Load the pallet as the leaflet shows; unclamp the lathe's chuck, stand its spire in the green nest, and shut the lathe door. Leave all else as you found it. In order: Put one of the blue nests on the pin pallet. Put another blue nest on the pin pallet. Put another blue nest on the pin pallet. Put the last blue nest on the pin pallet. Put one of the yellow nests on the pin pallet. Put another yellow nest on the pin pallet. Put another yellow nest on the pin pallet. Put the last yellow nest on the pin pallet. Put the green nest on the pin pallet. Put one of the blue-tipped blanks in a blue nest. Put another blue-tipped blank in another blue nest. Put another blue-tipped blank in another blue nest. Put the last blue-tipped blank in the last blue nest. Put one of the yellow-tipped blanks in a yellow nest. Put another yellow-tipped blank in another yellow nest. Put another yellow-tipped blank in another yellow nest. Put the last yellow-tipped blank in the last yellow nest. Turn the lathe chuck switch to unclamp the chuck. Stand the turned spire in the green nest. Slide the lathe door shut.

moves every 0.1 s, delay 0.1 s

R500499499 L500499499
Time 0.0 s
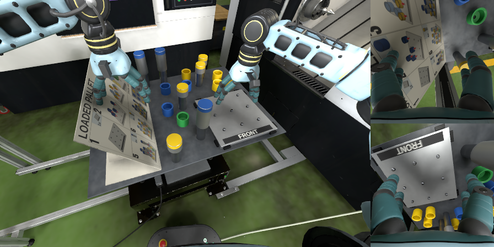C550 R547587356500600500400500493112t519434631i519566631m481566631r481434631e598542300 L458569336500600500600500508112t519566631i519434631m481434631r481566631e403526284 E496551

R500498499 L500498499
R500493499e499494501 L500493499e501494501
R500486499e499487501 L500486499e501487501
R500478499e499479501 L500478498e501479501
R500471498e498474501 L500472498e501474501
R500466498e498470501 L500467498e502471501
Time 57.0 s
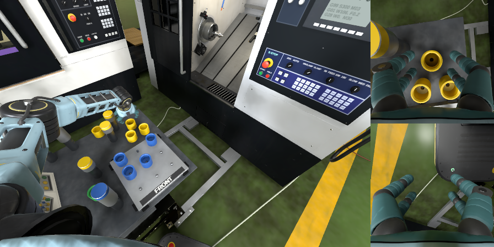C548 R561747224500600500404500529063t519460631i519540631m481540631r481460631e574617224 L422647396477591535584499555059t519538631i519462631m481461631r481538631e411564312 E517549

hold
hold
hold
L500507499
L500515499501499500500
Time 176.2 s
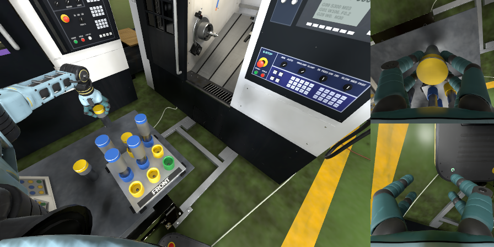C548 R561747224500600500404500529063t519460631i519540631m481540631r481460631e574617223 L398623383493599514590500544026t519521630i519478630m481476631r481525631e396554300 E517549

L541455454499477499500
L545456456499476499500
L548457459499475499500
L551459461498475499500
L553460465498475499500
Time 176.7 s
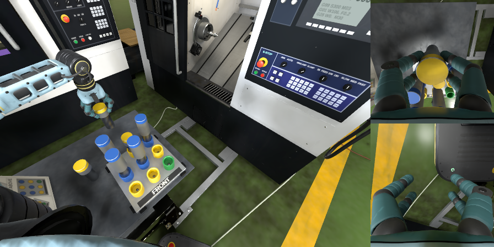C548 R561747224500600500404500529063t519460631i519540631m481540631r481460631e574617224 L414606366489599512572499570026t519521630i519478630m481476631r481524631e388550290 E517549

L556461468498475499500
L558461472499474499500e515490520
L560463475499474499500
L562466480499474500500
L564473483499475500500
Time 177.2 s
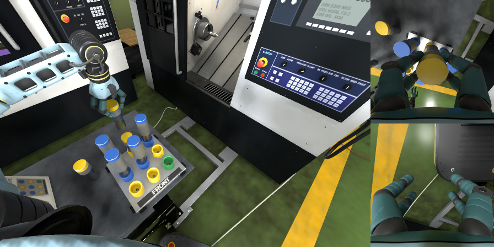C548 R561747224500600500404500529063t519460631i519540631m481540631r481460631e574617224 L436591354487599507543499590026t519521630i519478630m481476631r481524631e391547295 E517549

L564492488499476500500
L561513491499478499500
L550537494499482499500
L538552496500486499500
L526562497500491499500e515517512
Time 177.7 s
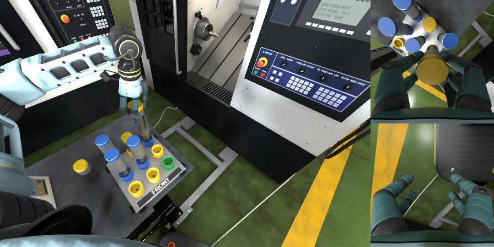C548 R561747224500600500404500529063t519460631i519540631m481540631r481460631e573617224 L460590350486599502512500599026t519521630i519478630m481476631r481524631e403546308 E517549

L517566498500494499500e511518508
L510562498
L506555498501498499500
L503543498
L502532498
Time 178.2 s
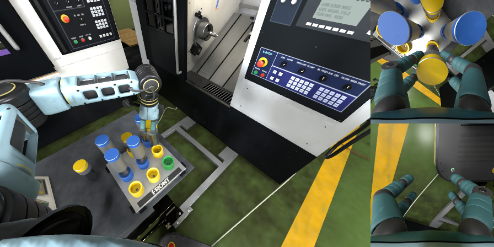C548 R561747224500600500404500529063t519460631i519540631m481540631r481460631e573617223 L467616349486599500503500600026t519521630i519478630m481476631r481524631e408553311 E517549

L501518498
L501508498500500500500
Li501535482m501540478r501461479
Lt499478491i501535482m501540478r501461479
Li501535482m501540478r501461479
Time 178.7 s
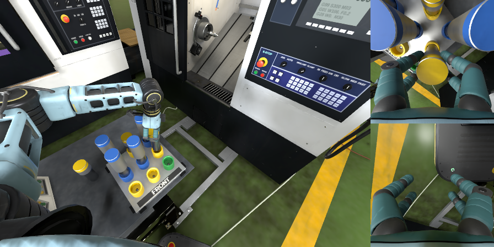C548 R561747224500600500404500529063t519460631i519540631m481540631r481460631e573617223 L467624349486599500503500600026t519521630i519478630m481476631r481524631e409556312 E517549

Li501535482m501540478r501461479
L500500499501500499500i501535482m501540478r501461479
L499503499501500497500i501535481m501540477r501461478
L498508498i501535481m501540477r501460478
L498513498i501535482m501540478r501461479
L499517498i502535482m501539478r501461479
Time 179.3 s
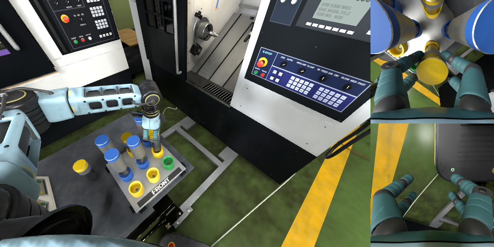C548 R561747224500600500404500529063t519460631i519540631m481540631r481460631e573617223 L467626349488599501503499600026t519521630i519478630m481476631r481524631e408557311 E517549

L500518499501500499500i502535482m502539478r502461479
L501518499i502535481m502539478r502461478
L501518498i502535481m502539478r502461478
L501514499i502535482m502539478r502461479
Li502535482m502539478r502461479
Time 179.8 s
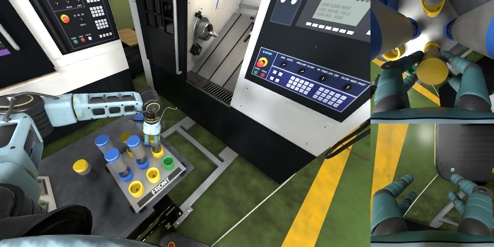C548 R561747224500600500404500529063t519460631i519540631m481540631r481460631e573617224 L467635349489599501503499600026t519521630i519479630m481476631r481524631e409560311 E517549

L501502499500500500500i502535482m502539478r502461479
Li502534481m502539478r502460478
Li502534481m502539478r502460478
Li502534482m502539478r502460478
L500502498t499483494i502527488m502531485r502469486
L500501498t500494498i501510497m501511497r501489497
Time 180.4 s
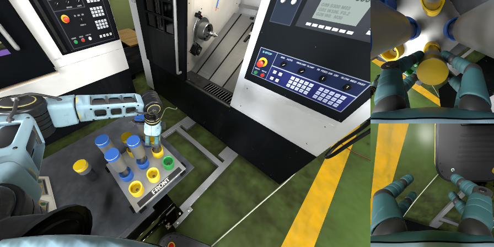C548 R561747225500600500404500529063t519460631i519540631m481540631r481460631e573617224 L467636350489599501503499600026t519521630i519479630m481476631r481525631e409560312 E517549

L500500498t500501500i500499500m500499500r500501500
Lt500503500i500497500m500497500r500503500
Lt500504500i500495500m500495500r500504500
Lt499515501i500485501m500486500r500513500
L500499499t499517501i500484501m500488500r500514500
Lt499511501i500489501m500492500r500508500
Lt500503500i500496500r500502500
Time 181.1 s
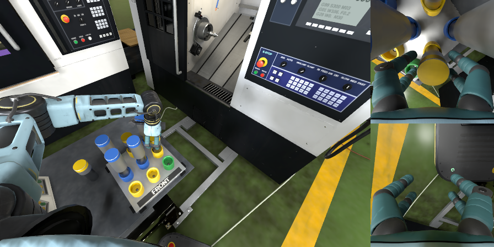C548 R561747225500600500404500529063t519460631i519540631m481540631r481460631e573617224 L467636349489599501503499600058t519538631i519464631m481463631r481538631e409560311 E517549

Lt500499500
hold
L499500499t500499500r500499500
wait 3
L500491499
L500480499
L500465499
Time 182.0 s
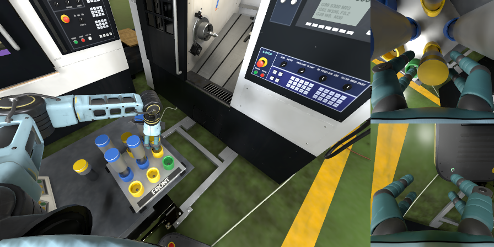C548 R561747224500600500404500529063t519460631i519540631m481540631r481460631e573617224 L467636349489599501503499600060t519538631i519462631m481462631r481538631e409560311 E517549

L500454499
L500445499e495479499
L500441499
L500445499
L500454498
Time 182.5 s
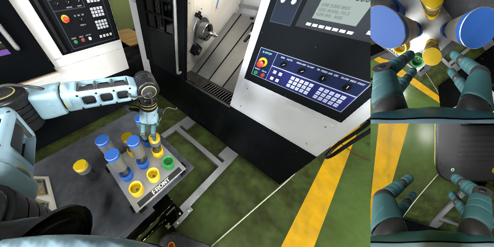C548 R561747225500600500404500529063t519460631i519540631m481540631r481460631e573617224 L466616350490599502502499600060t519538631i519462631m481462631r481538631e407554310 E517549

L500470498
hold
L500494499
hold
hold
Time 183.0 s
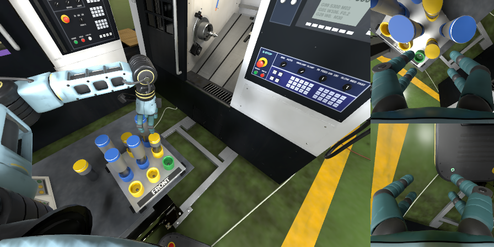C548 R561747225500600500404500529063t519460631i519540631m481540631r481460631e573617224 L466606349489599501502499600060t519538631i519462631m481462631r481538631e406550310 E517549

hold
B497501500
B490502500
B479504500
B467507501
B457510501
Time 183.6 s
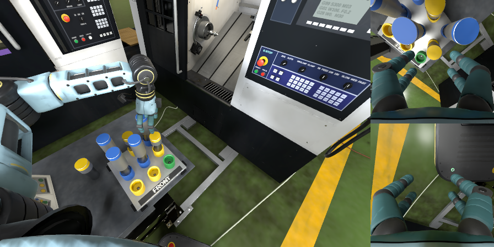C548 R560748223500600499404500529063t519460631i519540631m481540631r481460631e572617221 L466606349489599501503500600060t519538631i519462631m481462631r481538631e405550307 E517549

B448511501
L499499498 B441512500
B436513500
B433515501
B432515501
